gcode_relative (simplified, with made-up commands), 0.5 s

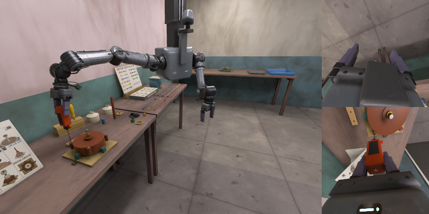R 264 -918 1071, 14 -20 -97, 78 63 -2, 46. L 461 -43 868, 0 0 -100, 7 -100 0, 94. Base. Camera 1132 -845 1374, -79 48 -38, 53 85 -3

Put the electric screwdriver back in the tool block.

T1 G91 G1 X0.5 Y-1.3 Z9.8 A0.0 B0.0 C0.0 S36.1
